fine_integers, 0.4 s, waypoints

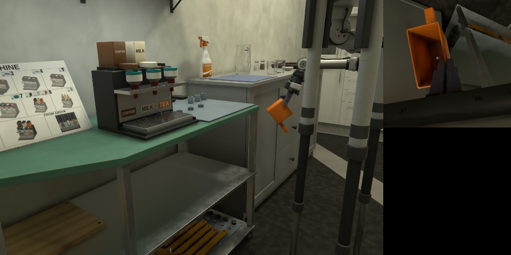R 555 18 793, 11 35 -93, -97 24 -2, 2. Base. Camera -873 785 1103, 95 -16 -27, -17 -98 -3
55476,1841,79287,-17394,22165,3058,231,0,0,0

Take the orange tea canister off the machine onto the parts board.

56304,2033,87388,-15430,26012,2314,0,-5,10,-5
